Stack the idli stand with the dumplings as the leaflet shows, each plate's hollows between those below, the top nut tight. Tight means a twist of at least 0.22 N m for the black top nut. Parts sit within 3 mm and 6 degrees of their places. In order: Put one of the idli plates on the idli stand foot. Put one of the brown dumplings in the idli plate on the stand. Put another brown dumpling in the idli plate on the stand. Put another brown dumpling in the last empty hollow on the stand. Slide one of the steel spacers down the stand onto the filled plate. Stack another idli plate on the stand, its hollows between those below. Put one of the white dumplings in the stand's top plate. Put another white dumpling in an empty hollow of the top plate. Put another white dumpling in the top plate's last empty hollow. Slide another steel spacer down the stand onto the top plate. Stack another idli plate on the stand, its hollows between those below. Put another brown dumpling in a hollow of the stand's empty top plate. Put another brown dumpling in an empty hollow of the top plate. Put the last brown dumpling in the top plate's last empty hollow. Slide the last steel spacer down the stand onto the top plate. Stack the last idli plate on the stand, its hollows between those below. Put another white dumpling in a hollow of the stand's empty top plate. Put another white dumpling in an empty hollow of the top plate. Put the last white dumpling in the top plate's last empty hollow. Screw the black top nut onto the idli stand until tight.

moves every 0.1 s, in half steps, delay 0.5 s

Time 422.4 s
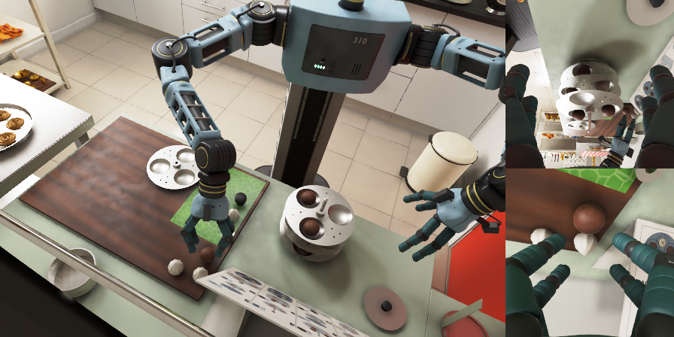C549 R489676339495587450599500489044t518470631i519530631m481530631r481470631e461616436 L602647341465593514463500407112t519566631i519434631m481434631r481566631e658589400

Rt500505500i500494500m500495500r500505500
Rm500495500r500505500
Rt500499500i500498500m500496500r500504500
Rt500501500
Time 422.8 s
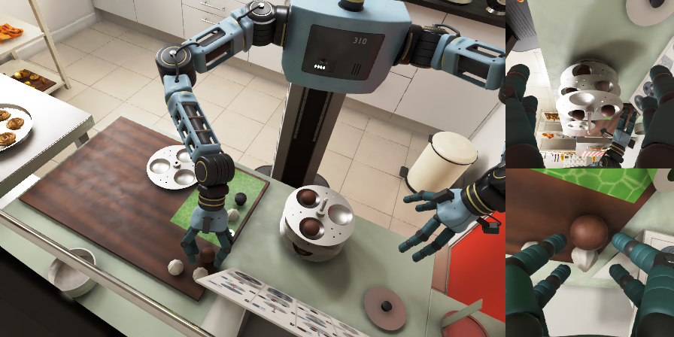C549 R489683336495587450599500489039t518472631i519528631m481528631r481472631e463619433 L602647341465593514463500407112t519566631i519434631m481434631r481566631e658589400

R499500503t500504499i500494498m500497499r500503499
R499496503
R501470502m500497499r500503499
R508440502500496500500
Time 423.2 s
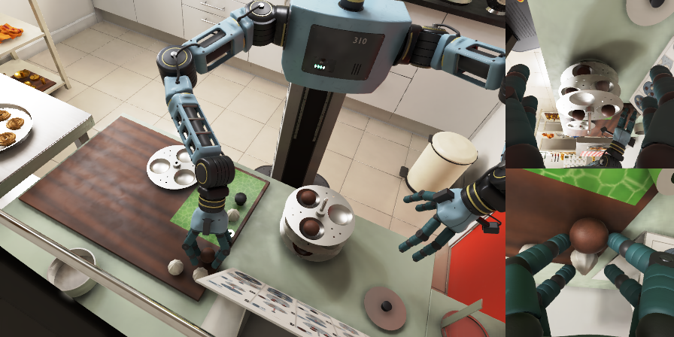C549 R489684336495587450599500489034t518474631i519524632m481522631r481478631e464620433 L602647341465593514463500407112t519566631i519434631m481434631r481566631e658589400

R539412501500476500500
R575400501500454500500
R613412500500438500500e515468476
R636430498500430500500
R648444495500428500500
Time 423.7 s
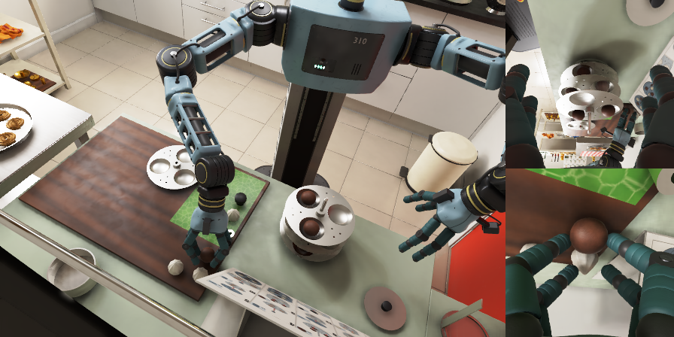C549 R489683336495587450599500489032t518475631i519523631m481520630r481480630e463619433 L602647341465593514463500407112t519566631i519434631m481434631r481566631e658589400

R648442491500428500500
R633426479500428500500
R617410473499428498500
R608408493499428498500
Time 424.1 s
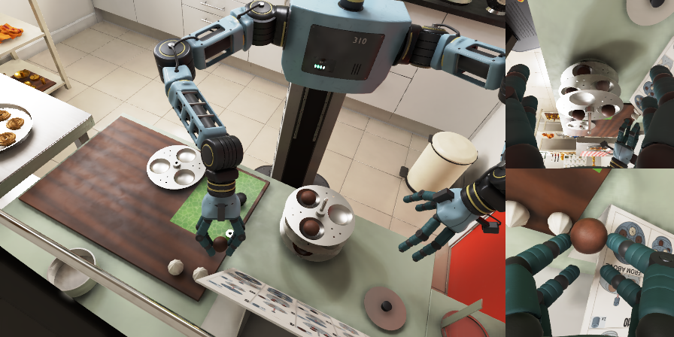C549 R500667336505587450599500511031t518476631i519523631m481519630r481481630e463614432 L602647341465593514463500407112t519566631i519434631m481434631r481566631e658589400

R609422526499430498500
R613450562499430498500
R617478586499430498500
R620500598500430500500
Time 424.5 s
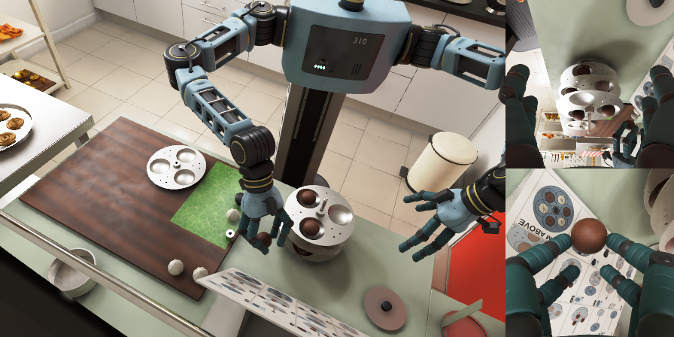C549 R526656334525587458585500552031t518476631i519523631m481519630r481481630e472611423 L602647341465593514463500407112t519566631i519434631m481434631r481566631e658589400

R619516599500430500500
R603544586502432499500
R578572566502438499500
R544580541502456499500
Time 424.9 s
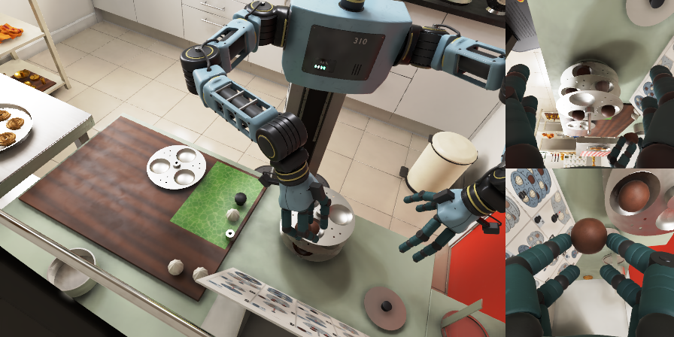C549 R546643337542587473555500584031t518476631i519523631m481519630r481481630e482607416 L602647341465593514463500407112t519566631i519434631m481434631r481566631e659589400

R518568519500476500500
R504542509
hold
hold
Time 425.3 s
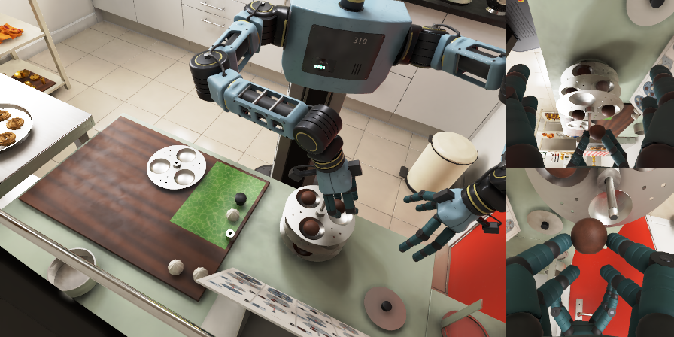C549 R567645353549587492515501599031t518476631i519523631m481519630r481481630e488610413 L602647341465593514463500407112t519566631i519434631m481434631r481566631e658589400

hold
R498498501
hold
R497498502
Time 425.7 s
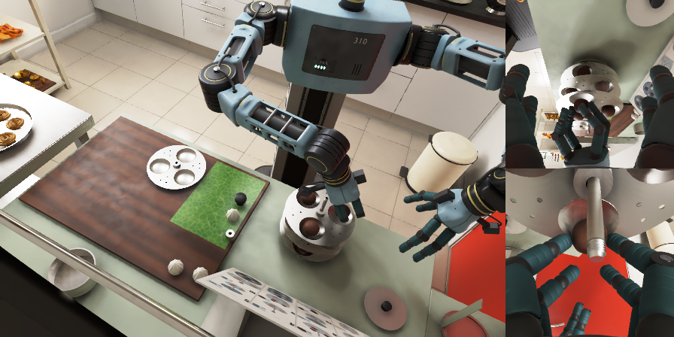C549 R573657359550587503494500600031t518476631i519523631m481519630r481481630e492616412 L602647341465593514463500407112t519566631i519434631m481434631r481566631e659589400

R496498501
hold
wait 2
R499502503
R499504503i500497499
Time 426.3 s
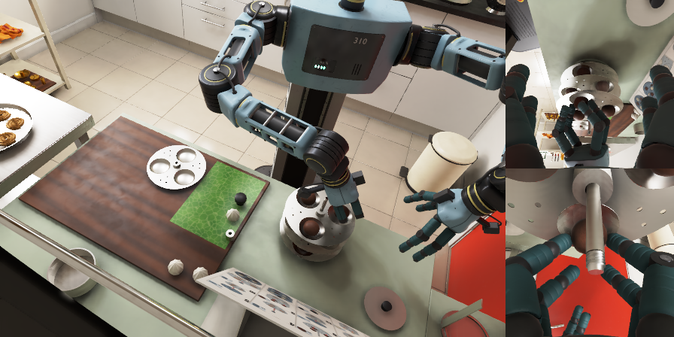C549 R573658359550587503495500600031t518476631i519523631m481519630r481481630e492616412 L602647341465593514463500407112t519566631i519434631m481434631r481566631e659589400

R499504503t500501500i500499500
R499504503t500499500i500501500m500501500r500499500
Rt500496500i500503500m500504500r500496500
Rt500496500i500504500
Rm500504500r500496500
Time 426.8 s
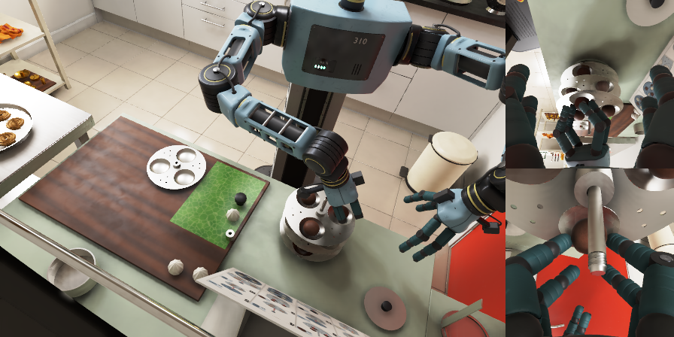C549 R573658358550587503495500600031t518476631i519523631m481519630r481481630e492616412 L602647341465593514463500407112t519566631i519434631m481434631r481566631e659589400

Rt500499500m500505501r500495501
Rm500505501r500495501
hold
hold
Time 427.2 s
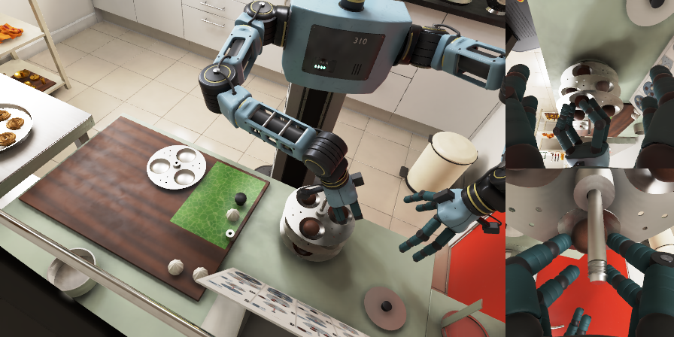C549 R573659358550587503495500600033t518474631i519524631m481520630r481480630e492617412 L602647341465593514463500407112t519566631i519434631m481434631r481566631e659589400

hold
R501498504m500501500r500499500
hold
hold
